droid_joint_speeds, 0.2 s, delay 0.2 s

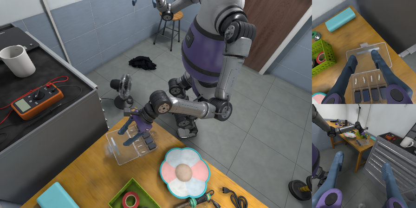R joints 33 30 -9 121 -83 79 -27, 429 -110 324, 12 95 -29, 99 -13 -1, 100. L joints 10 38 14 99 -156 72 17, 542 572 102, 65 29 -70, 41 -91 0, 39. Torso joints 185. Camera 504 870 726, -13 -59 -80, -99 10 9

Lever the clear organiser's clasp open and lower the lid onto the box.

[-0.01, 0.00, 0.00, 0.00, 0.00, 0.00, -0.01, 0.00, 0.11, 0.07, -0.12, -0.15, 0.06, 0.02, 0.02, 0.61, 0.003]
